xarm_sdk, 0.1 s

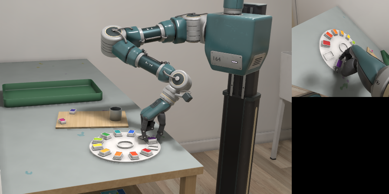R 426 -73 28, 0 0 -100, 86 -51 0, 15, tips 15 26 125, 15 69 126, 6 43 68, -10 41 61, -22 40 55. Base. Camera 1490 767 601, -74 -61 -30, -64 77 3
arm.set_servo_cartesian([426.1, -73.3, 28.1, 179.9, 0.1, 59.7])
arm.set_gripper_position(134)
arm.move_thumb(14.8, 26.0, 124.7)
arm.move_index(15.0, 69.1, 125.6)
arm.move_middle(6.2, 43.3, 68.3)
arm.move_ring(-9.6, 40.8, 60.9)
arm.move_little(-21.5, 40.0, 54.9)
base.move(0.0, 0.0, 0.0)

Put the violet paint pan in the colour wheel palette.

arm.set_servo_cartesian([425.6, -73.0, 25.2, 180.0, 0.2, 59.7])
arm.set_gripper_position(6)
arm.move_thumb(14.8, 27.0, 124.7)
arm.move_index(14.9, 68.1, 125.6)
arm.move_middle(6.1, 43.3, 68.2)
arm.move_ring(-9.7, 40.1, 61.4)
arm.move_little(-21.3, 40.0, 54.7)
